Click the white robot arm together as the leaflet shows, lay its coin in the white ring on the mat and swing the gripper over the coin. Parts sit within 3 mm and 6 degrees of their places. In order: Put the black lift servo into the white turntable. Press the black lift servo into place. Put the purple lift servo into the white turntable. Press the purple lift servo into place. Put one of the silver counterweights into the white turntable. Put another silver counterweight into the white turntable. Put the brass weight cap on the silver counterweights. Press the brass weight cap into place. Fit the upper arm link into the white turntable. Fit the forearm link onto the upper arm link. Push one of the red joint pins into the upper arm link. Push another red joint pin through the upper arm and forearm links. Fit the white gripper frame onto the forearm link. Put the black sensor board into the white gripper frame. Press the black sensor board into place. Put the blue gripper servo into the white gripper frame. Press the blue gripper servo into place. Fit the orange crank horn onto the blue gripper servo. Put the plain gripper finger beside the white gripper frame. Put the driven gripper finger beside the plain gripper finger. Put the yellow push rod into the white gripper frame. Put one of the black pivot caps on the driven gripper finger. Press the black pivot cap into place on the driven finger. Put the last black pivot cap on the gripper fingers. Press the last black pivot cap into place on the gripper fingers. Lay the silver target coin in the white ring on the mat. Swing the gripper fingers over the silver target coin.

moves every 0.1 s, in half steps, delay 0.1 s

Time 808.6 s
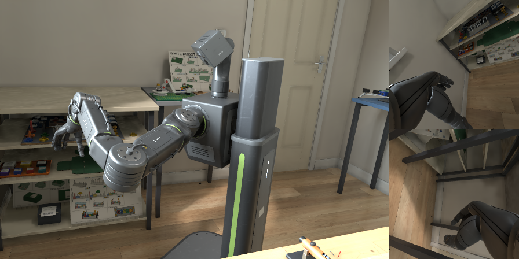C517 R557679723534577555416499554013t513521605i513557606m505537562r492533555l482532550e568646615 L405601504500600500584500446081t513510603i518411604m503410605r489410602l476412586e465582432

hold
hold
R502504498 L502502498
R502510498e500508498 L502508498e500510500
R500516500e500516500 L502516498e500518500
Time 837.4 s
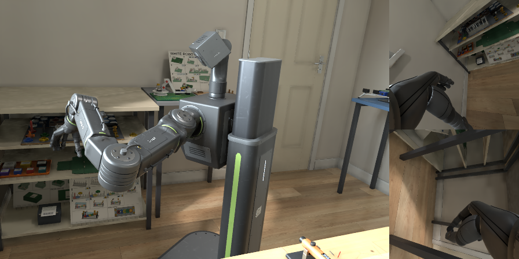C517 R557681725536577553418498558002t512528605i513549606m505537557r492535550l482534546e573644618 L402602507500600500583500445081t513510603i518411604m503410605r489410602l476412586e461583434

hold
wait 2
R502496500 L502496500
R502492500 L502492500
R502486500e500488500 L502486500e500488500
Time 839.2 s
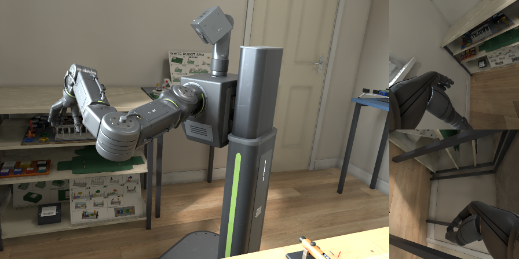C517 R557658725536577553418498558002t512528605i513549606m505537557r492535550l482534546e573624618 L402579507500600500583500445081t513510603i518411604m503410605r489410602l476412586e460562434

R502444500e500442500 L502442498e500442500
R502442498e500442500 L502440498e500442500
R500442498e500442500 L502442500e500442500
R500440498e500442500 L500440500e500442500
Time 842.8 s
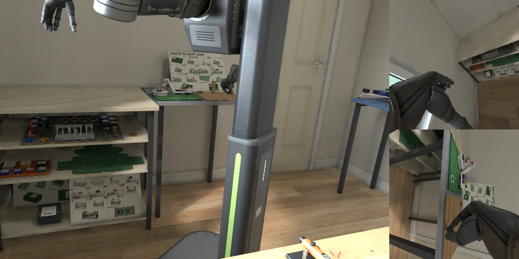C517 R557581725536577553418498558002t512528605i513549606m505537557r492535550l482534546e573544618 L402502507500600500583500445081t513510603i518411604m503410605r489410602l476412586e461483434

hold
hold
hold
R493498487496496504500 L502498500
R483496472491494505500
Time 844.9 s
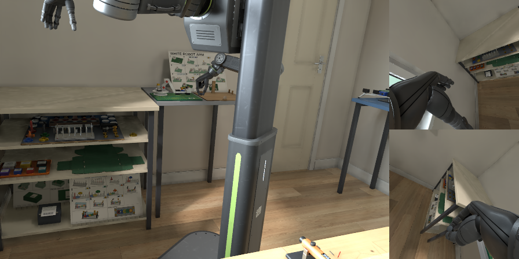C517 R513575668498600497401499511002t512528605i514549606m505538555r492535548l482534544e590536617 L402502507500600500583500445081t513510603i518411604m503410605r489410602l476412586e461482434

R418490390456470502500e479474568
R420490394458470500500e468482565
R427492403462474498500e458490558
R434492413466476499500e455492552
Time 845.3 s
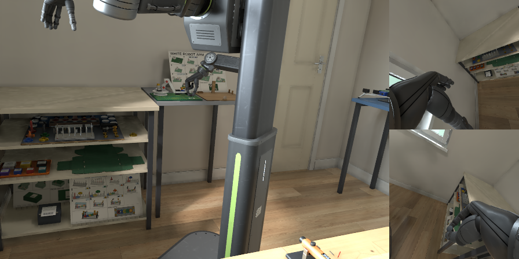C517 R500574650500597475400499495002t512528605i514549606m505538555r492535548l482534544e588531627 L402502507500600500583500445081t513510603i518411604m503410605r489410602l476412586e461482434

R445494424470480497500e454498540
R452494437474484498500e457496534
R461496448478486498500e463496531
R470496461484490498500e470498523
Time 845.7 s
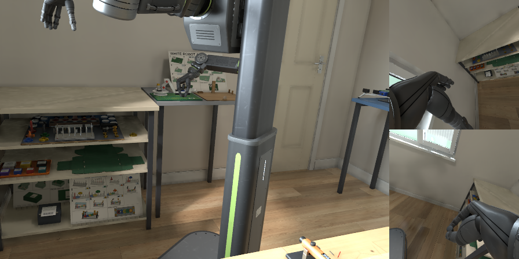C517 R491573638505592461401499484002t512528605i514549606m505538555r492535548l482534544e581531634 L402502507500600500583500445081t513510603i518411604m503410605r489410602l476412586e461482434

R482498474e481500514
Rt502508498i501491497r500501500
R499498494t502506499i500493498r500500501l501500501
R500498498498500502500m500499501
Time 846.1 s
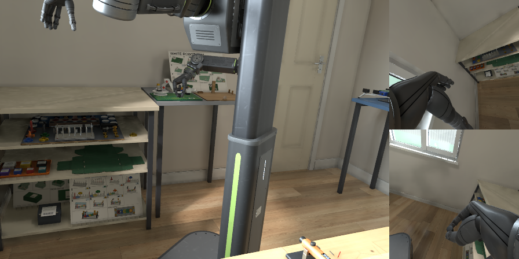C517 R488573634507589456402499481003t513528605i514549606m505538555r492535548l482534544e578531637 L402502507500600500583500445081t513510603i518411604m503410605r489410602l476412586e461482434

Rt501507498m500499502r500499502
Rl500500501
hold
hold
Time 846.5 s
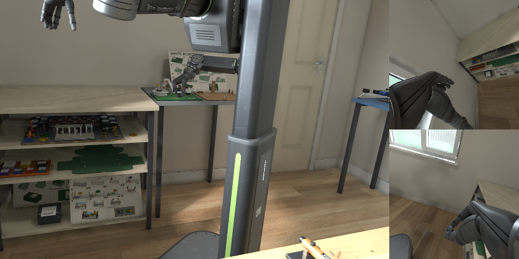C517 R488573634507589455402498481002t513528605i513549606m505537556r492535550l482534545e577531637 L402502507500600500583500445081t513510603i518411604m503410605r489410602l476412586e461482434

hold
hold
R506498501
hold
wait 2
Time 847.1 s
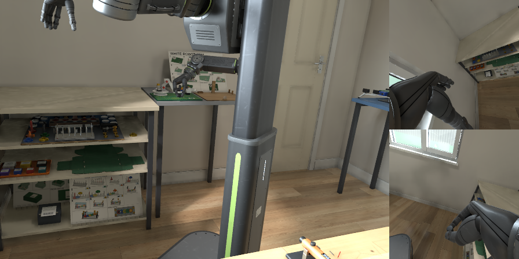C517 R488573634507589455402498481002t513528605i513549606m505537557r492534550l482534545e578531637 L402502507500600500583500445081t513510603i518411604m503410605r489410602l476412586e461482434

hold
R502500498 B501498500
B504493501
R502500500 B508485501
Rt499507498 B513476502
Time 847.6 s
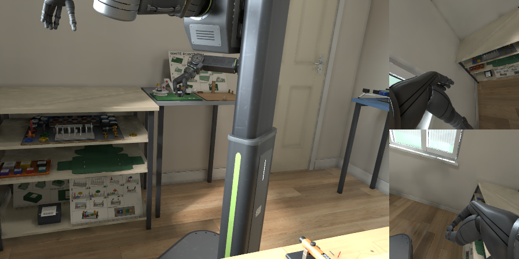C517 R488572635507589456402498481002t513528605i513549606m505537557r492534550l482534545e578531638 L402502507500600500583500445081t513510603i518411604m503410605r489410602l476412586e461482435

B517468503
B521461504
B524454504
B528448504
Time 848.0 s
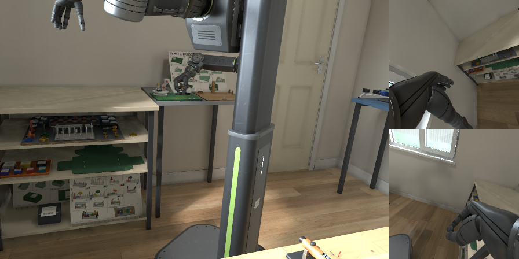C517 R489573651507589455402498480002t512528605i513549606m505537557r492534550l482534545e578531652 L404501523500600500584500445081t513510603i518411604m503410605r489410602l476412586e463482449

B530444505
B532441505
B533438505
B534436506
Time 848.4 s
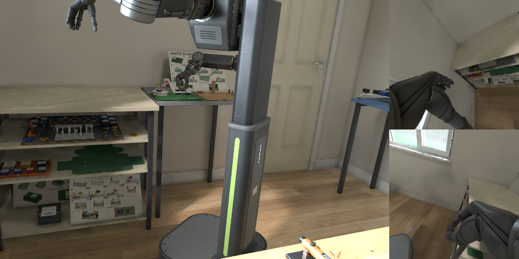C517 R490573677508589455402498479002t512528605i513549606m505537557r492534550l482534545e579531679 L407502548500600500585500447081t513510603i518411604m503410605r489410602l476412586e466482474

B535436506
B534437506
B533439505
B531442505
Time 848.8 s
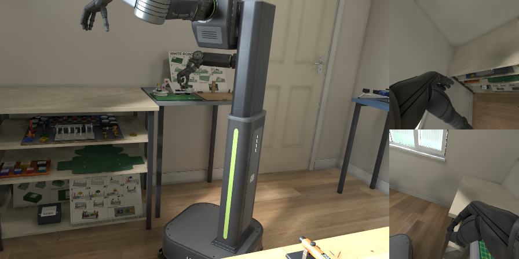C517 R490573707509589455403498477002t512528605i513549606m505537557r492534550l482534545e579531710 L409502576500600500585500448081t513510603i518411604m503410605r489410602l476412586e470482503

B529446505
B526451504
B523458504
B519465503
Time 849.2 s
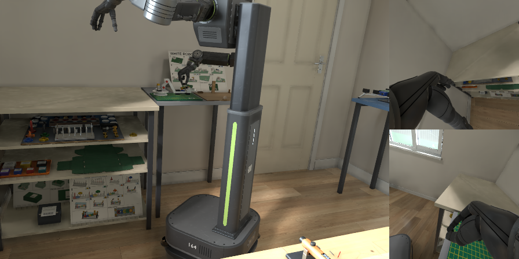C517 R490573731509589455403498476002t512528605i513549606m505537557r492534550l482534545e580531736 L411501600500600500586500449081t513510603i518411604m503410605r489410602l476412586e473482527

B515472502
B511479502
Rt502507499 B506488501
hold
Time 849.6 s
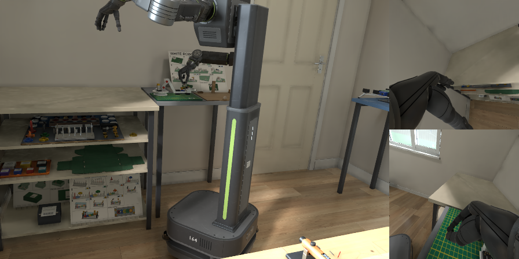C517 R490573743510589455403498475002t512528605i513549606m505537557r492534550l482534545e579531750 L412501611500600500586500450081t513510603i518411604m503410605r489410602l476412586e475482541

hold
hold
hold
hold
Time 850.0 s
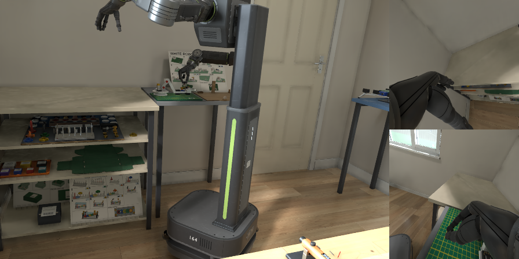C517 R490572743510589456403498475002t513528605i513549606m505537557r492534550l482534545e580531751 L412502610500600500586500450081t513510603i518411604m503410605r489410602l476412586e475482542

hold
hold
hold
hold
